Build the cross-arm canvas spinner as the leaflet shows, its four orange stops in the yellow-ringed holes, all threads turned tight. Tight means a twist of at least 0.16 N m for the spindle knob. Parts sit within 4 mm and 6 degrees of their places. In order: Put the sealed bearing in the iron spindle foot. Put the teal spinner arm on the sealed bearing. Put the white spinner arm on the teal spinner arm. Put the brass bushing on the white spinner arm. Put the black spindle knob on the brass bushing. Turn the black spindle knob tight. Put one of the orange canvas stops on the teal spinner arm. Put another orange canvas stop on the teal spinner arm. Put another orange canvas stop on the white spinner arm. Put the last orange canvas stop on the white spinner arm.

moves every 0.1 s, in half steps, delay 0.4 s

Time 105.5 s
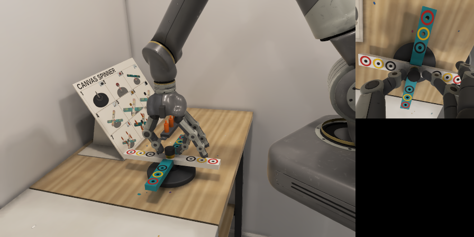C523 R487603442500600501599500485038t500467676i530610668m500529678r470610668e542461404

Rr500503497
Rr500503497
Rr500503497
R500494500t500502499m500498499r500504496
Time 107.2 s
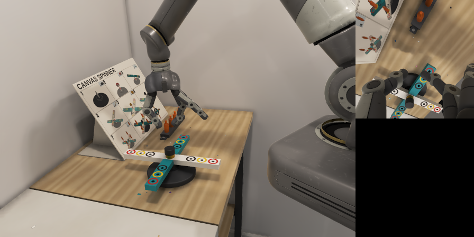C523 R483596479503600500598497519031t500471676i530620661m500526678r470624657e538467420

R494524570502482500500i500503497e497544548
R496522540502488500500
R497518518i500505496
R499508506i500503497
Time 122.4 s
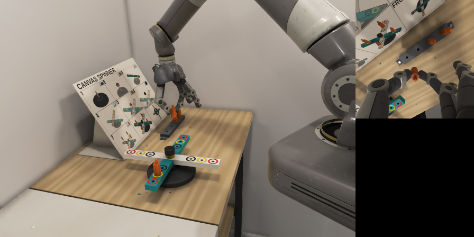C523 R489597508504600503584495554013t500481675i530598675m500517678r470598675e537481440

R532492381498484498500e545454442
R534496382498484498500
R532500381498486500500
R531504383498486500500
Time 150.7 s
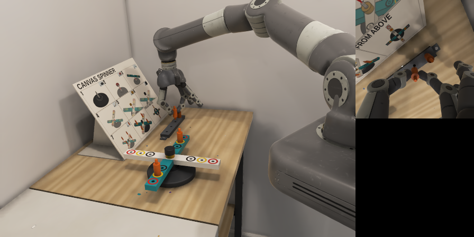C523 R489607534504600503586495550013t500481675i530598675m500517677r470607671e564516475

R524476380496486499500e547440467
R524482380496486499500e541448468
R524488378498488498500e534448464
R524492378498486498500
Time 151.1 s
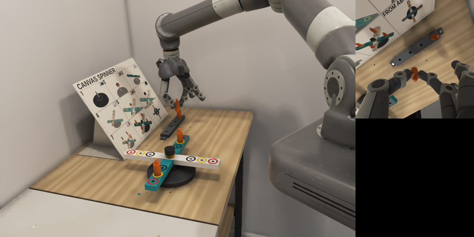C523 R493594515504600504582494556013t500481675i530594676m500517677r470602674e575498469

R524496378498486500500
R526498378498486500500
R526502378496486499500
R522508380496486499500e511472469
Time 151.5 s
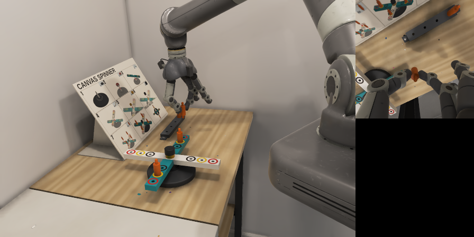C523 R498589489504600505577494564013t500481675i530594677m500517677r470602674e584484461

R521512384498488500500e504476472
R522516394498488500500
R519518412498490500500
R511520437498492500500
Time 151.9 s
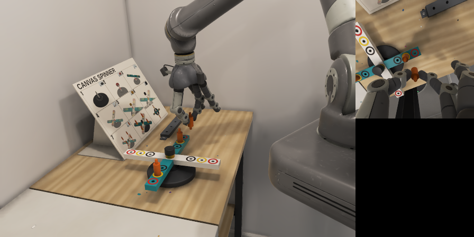C523 R504589462503600505569494572013t500481675i530594677m500517677r470602674e589474451

R506522462
R503516482
R503506494498500500500
hold
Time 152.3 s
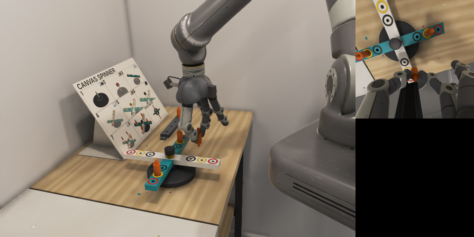C523 R508592440503600505563494578013t500481675i530594677m500517677r470602674e588469445

hold
hold
R500508500
R500516500
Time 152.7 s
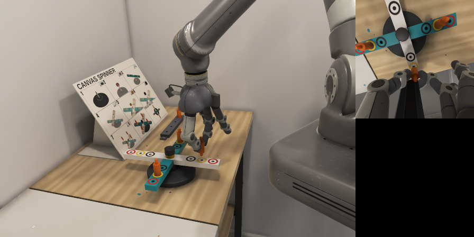C523 R509596434503600505561494579013t500481675i530594677m500517677r470602674e586469445

R498518500
R500514500
R500512500
R500510500
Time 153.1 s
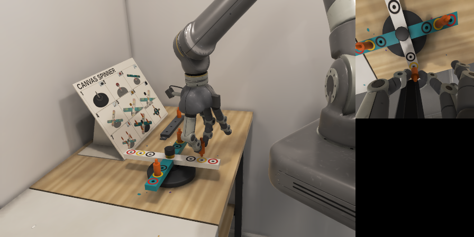C523 R509597434503600504561495579013t500481675i530594677m500517677r470602674e586469446

R500506500
hold
hold
hold
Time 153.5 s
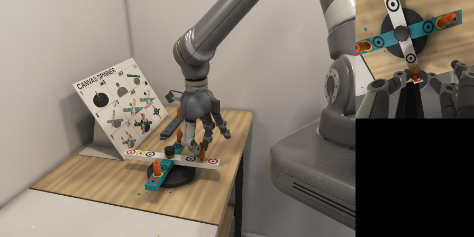C523 R509600434503600504561495579013t500481675i530594677m500517677r470602674e584470447

R500506500t500512496m500482493
R500512500t500508497m500487495r500505497
R500510500t500503499m500495499r500502499
Rt500499500m500501500r500501500
Rt500498500m500502500r500499500
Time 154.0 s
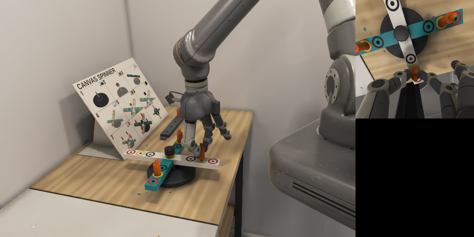C523 R509600434503600504561495579013t500481675i530594677m500517677r470602674e584471448

Rt500497500m500503500
Rt500496500m500503500r500497502
Rt500493500i500515492m500506500r500510494
Ri500517491r500515490
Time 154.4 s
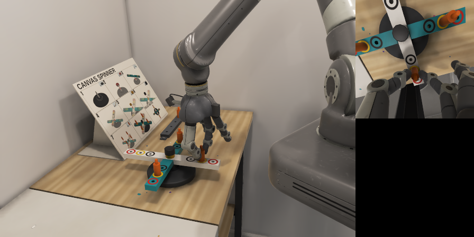C523 R509602434503600504561495579015t500480676i530594677m500519678r470603674e583472448

Ri500517490r500515489
Ri500516489r500508494
Rt500499500i500513490r500505496
Ri500510492r500505496
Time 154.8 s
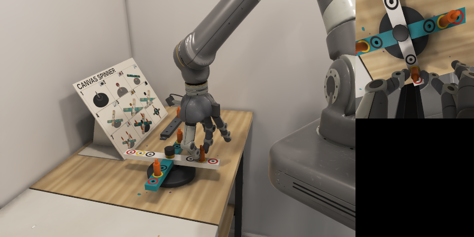C523 R509602434503600504561495579024t500476676i530597675m500523678r470603673e583471448

Rr500505496
Rr500505496
Rr500505496
R500498500r500505496
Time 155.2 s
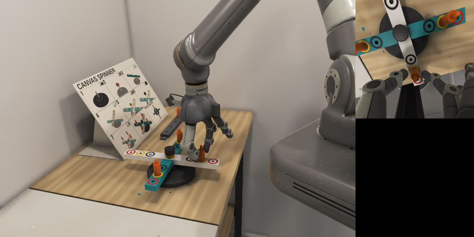C523 R509602434503600504561495579031t500472676i530619662m500526678r470614666e583471448

R500484500r500505496
R499468504r500505495
R497450522
R493440546r500504496
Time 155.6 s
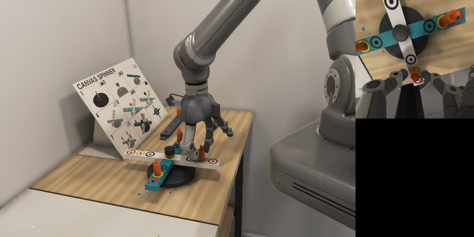C523 R509602434503600504561495579031t500472676i530625657m500526678r470618663e583471448

R488450581
R484466611e524530532
R481480627e514540544
R483490629e503542545
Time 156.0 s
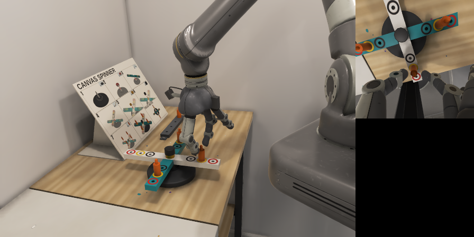C523 R509596436503600505561495579031t500472676i530625657m500526678r470620661e586469445

R483496627
R481502629r500505496
R481506631
R481510629r500503497
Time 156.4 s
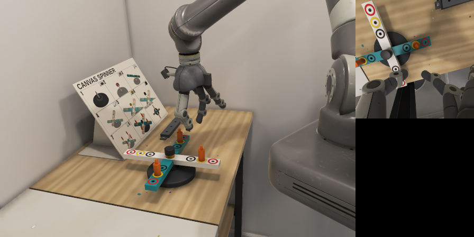C523 R506587458503600504561495579031t500472676i530625657m500526678r470621660e592474451

R481512627502500500500
R481516627e467566544
R479522626e461572543
R481526627
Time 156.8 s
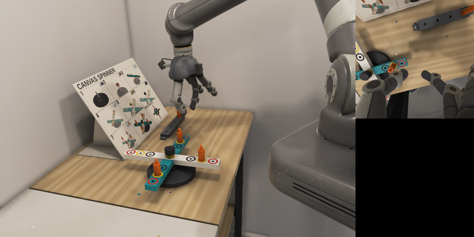C523 R502587486503600503561496579031t500472676i530625657m500526678r470624658e590484460

R481530618
R482532609
R484538597
R486546585
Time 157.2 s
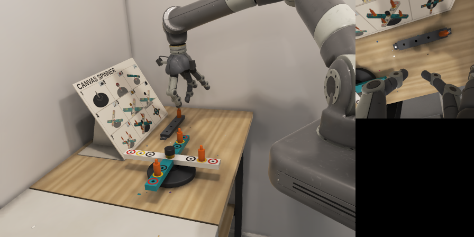C523 R498590514503600503561496579031t500472676i530625657m500526678r470625657e582499470

R489546559
R493538531
R496522514
R497508504
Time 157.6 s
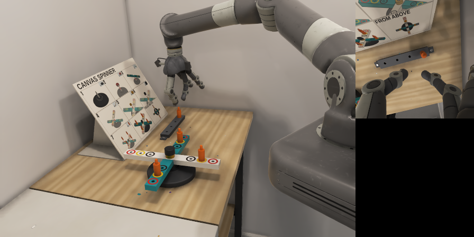C523 R494597538503600502561496579031t500472676i530625657m500526678r470625657e569515476

hold
hold
R500498500500500500500
hold
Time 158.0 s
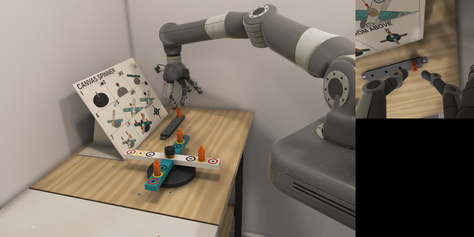C523 R493606547503600503561496579031t500472676i530625657m500526678r470625657e561525477

R500504500
R500510500
R500518500
R498526500
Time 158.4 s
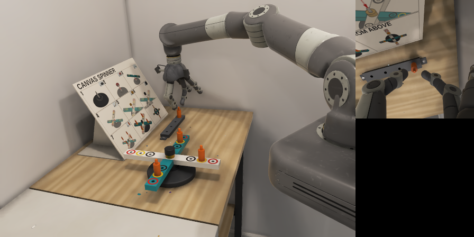C523 R493606547503600504561495579031t500472676i530625657m500526678r470625657e562525477

R498530500
R500526500
R502518500
R502510500
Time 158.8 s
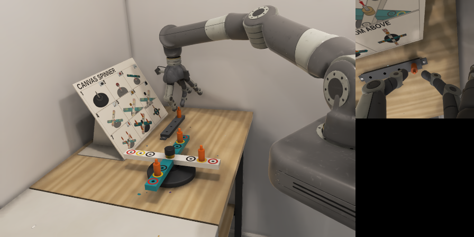C523 R493608547503600504561495579031t500472676i530625657m500526678r470625657e562526477

R500506500
hold
hold
Rt500505500m500495500
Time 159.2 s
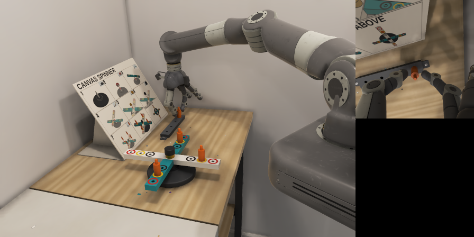C523 R493613547503600504561495579031t500472676i530625657m500526678r470625657e561529477

hold
Rt500505500m500495500
Rt500505500m500495500
Rt500505500m500495500
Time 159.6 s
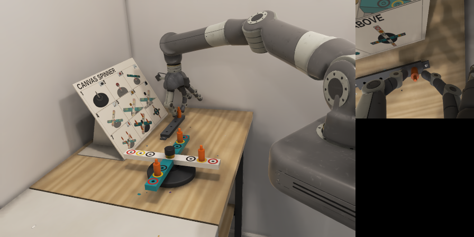C523 R493614547503600504561495579031t500472676i530625657m500526678r470625657e561529477

Rt500505500m500495500
Rt500501500m500499500
Rt500505498i500498501m500491496r500497503
Rt500510496i500495505m500482493r500493506
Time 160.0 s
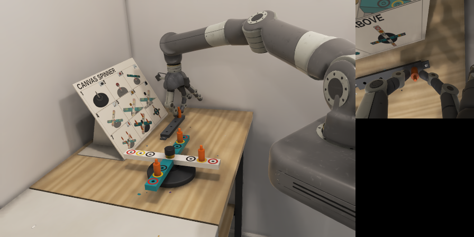C523 R493614547503600504561495579018t500478676i530625657m500520678r470625657e561529477

Rt500514494i500493506m500478490r500493506
Ri500492506r500492506
Rt500514494i500492506m500479491r500492506
Rt500514495i500492506r500492506
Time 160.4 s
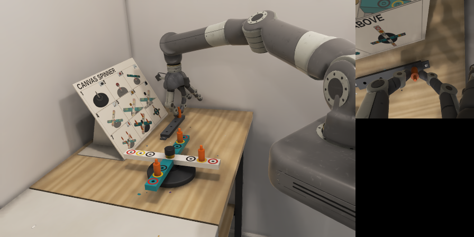C523 R493614547503600504561495579015t500480676i530623658m500518678r470624658e561529477

Ri500492505r500492505
Ri500492505r500492505
R500496500i500492505r500492505
R500484500i500492505r500492505
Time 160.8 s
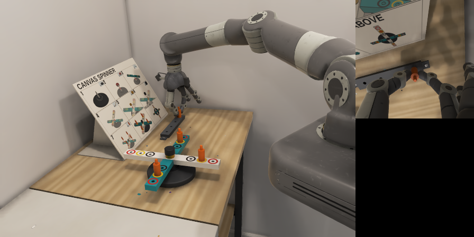C523 R493614547503600504561495579013t500481675i530614666m500517678r470614666e561529477

R499466494
R493448477500498500500
R485442453500496500500
R473446419500494500500
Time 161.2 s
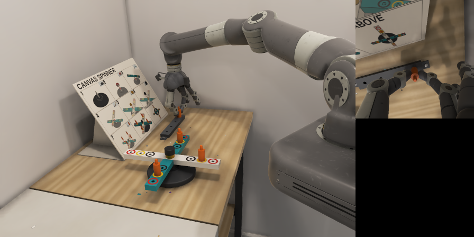C523 R493613547503600504561495579013t500481675i530604672m500517678r470604672e561529477

R467456394498492500500
R465466382498490500500
R463476377498490500500e513448482
R461482377498490500500e503458482
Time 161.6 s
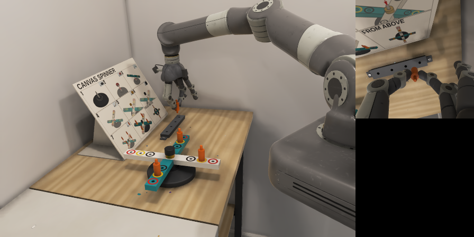C523 R490603540503600504560495580013t500481675i530600675m500517678r470599675e564521476

R460486375498490500500e493462481
R460490375498490500500e485464480
R460492375498490500500e479468479
R462494375498490500500e473472478
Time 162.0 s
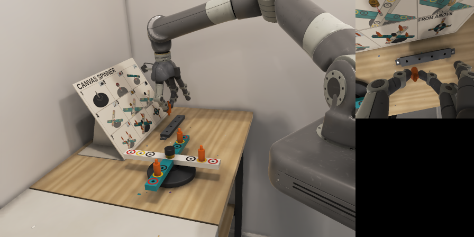C523 R483596514502600505554495584013t500481675i530599675m500517678r470599675e569507472

R462498375498490500500e467476477
R461500377498492500500e463482478
R463502383498492500500
R468506400498492500500
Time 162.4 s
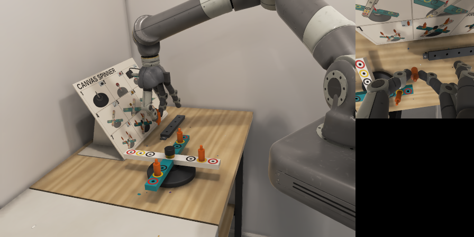C523 R474594486502600505547494588013t500481675i530599675m500517678r470599675e567498468

R475506422498494500500
R486508447498496500500
R492508469
R496504487
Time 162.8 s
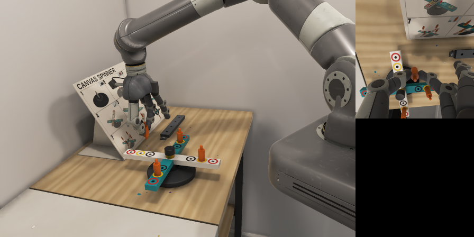C523 R465594457502600505541495591013t500481675i530599675m500517678r470599675e557492461

hold
hold
R500508502500498502500
R500516502
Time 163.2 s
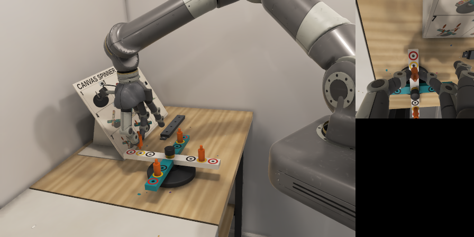C523 R463596449503600504539495592013t500481675i530599675m500517678r470599675e553492459

R502516502
R502514500500500502500
R500512500
R500510502
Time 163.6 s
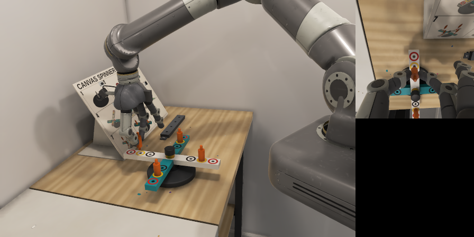C523 R463597450502600504538495592013t500481675i530599675m500517678r470599675e553493460

R500506500
hold
hold
hold
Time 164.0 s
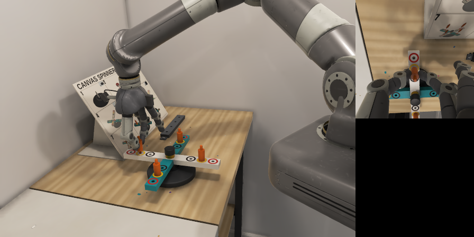C523 R463600450501600504538496592013t500481675i530599675m500517678r470599675e553494461

R500506500t500512495i500499500m500482493
R500512500t500508497m500487495
R500510500t500503499i500501500m500495499
Rt500499500i500501500m500501500
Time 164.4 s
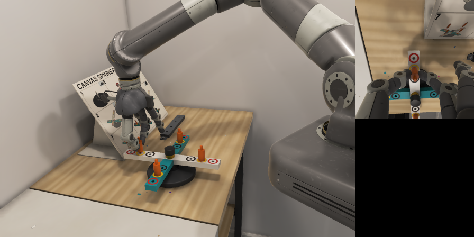C523 R463600450501600504538496592013t500481675i530599675m500517678r470599675e553495461

Rt500498500m500502500
Rt500497500m500503500
Rt500496500m500503500
Rt500493500i500512492m500506500r500512492
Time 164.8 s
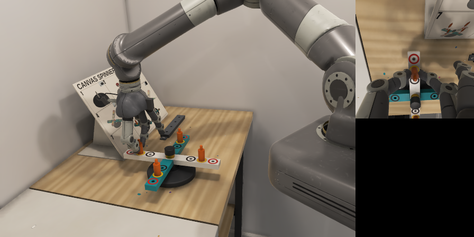C523 R463602450501600504538496592015t500480676i530600675m500518678r470599675e552495461

Ri500514491r500519488
Ri500515490m500504500r500519487
Ri500515489r500513490
Ri500511491
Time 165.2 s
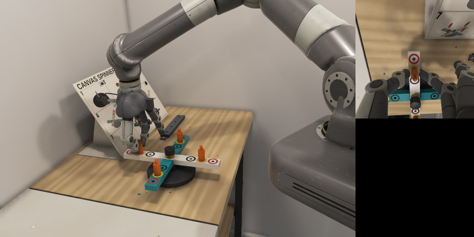C523 R463602450501600504538496592022t500476676i530600675m500521678r470600675e552495461

Ri500507494r500505496
Rr500505496
Ri500502498r500505496
hold
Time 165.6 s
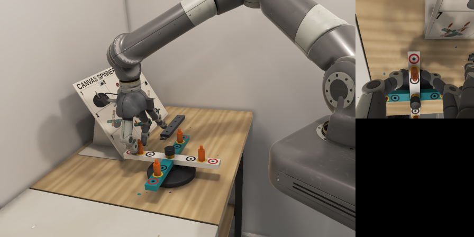C523 R463602450501600504538496592031t500472676i530619662m500526678r470619662e552495461

R500498500t500496500m500504500
R500486500t500488500m500513500
R500472500t500480500m500520500
R502448500t500475500m500525500
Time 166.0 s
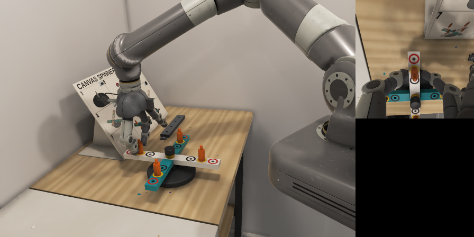C523 R463602450501600504538496592031t500471676i530624658m500526678r470623658e552495461

R504426499e518468485
R515404494e531456480
R530392490498500500500
R553398484496500499500
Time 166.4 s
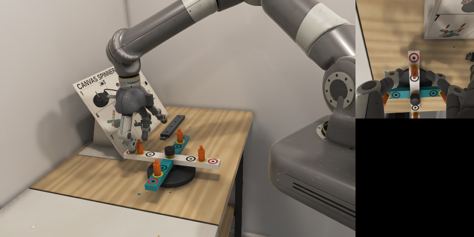C523 R463598450501600504538496592060t500458676i530624657m500541679r470624657e553494460

R572414478496500499500
R576440477496500499500
R572466476494500499500
R555488482
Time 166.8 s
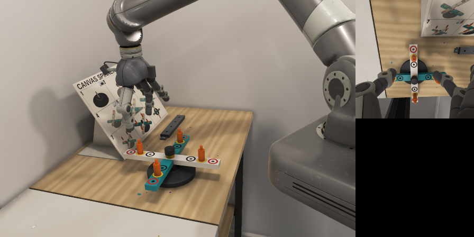C523 R469574447500600503539497592088t500443676i530624657m500555678r470624657e565480454

R536500489
R515504494
R504502499
hold
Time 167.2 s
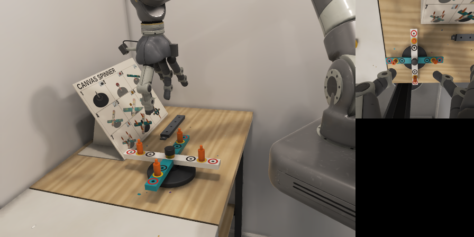C523 R483565443499600501539499592089t500443676i530624657m500555678r470625657e578473449

hold
hold
hold
hold
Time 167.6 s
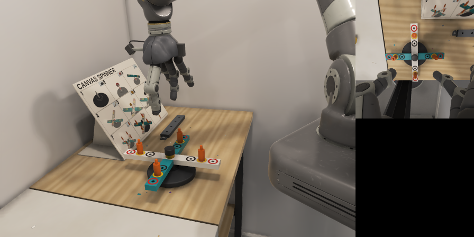C523 R486565442500600500538500592089t500443676i530624657m500555678r470625657e582471448

hold
hold
hold
hold
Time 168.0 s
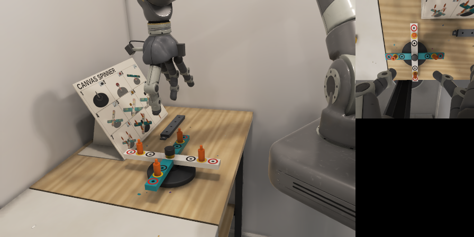C523 R486565442500600500538500592089t500443676i530624657m500555678r470625657e582471448

hold
hold
hold
hold
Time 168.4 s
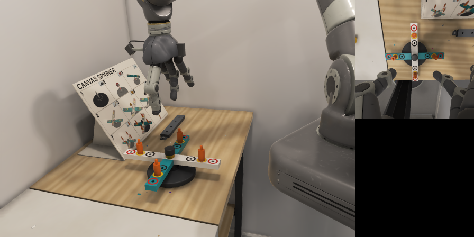C523 R486565442500600500538500592089t500443676i530624657m500555678r470625657e582471448

done
